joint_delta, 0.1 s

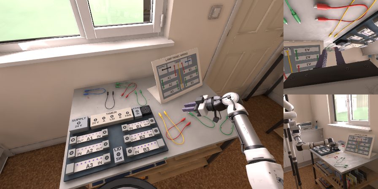R joints 106 72 -84 85 -62 74 -69, 629 -391 124, 57 51 -64, -67 74 0, 26. Torso joints 606. Base. Camera 249 -23 672, 70 -20 -69, -28 -96 0

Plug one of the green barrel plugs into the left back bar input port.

R493475517409502472477500 B500500500
